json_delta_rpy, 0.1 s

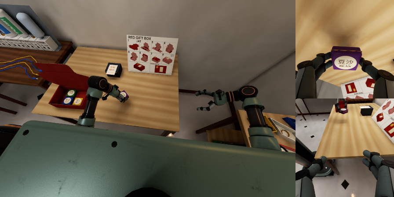R 440 -294 152, 2 81 -59, 100 -2 1, 90, tips 0 -54 146, 12 53 147, -12 53 147. L 445 234 106, 23 -27 -94, 72 69 -2, 61, tips 0 41 145, 12 -36 147, -12 -37 146. Base. Camera 117 5 738, 46 6 -89, 12 -99 0

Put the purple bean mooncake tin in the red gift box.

{"right": {"position": {"x": 0.1, "y": 0.5, "z": 0.1}, "grip": 0.72}, "left": {"position": {"x": -5.9, "y": 22.9, "z": 4.3}, "rotation": {"roll": 0.0, "pitch": 0.8, "yaw": 2.3}, "grip": 0.36}}
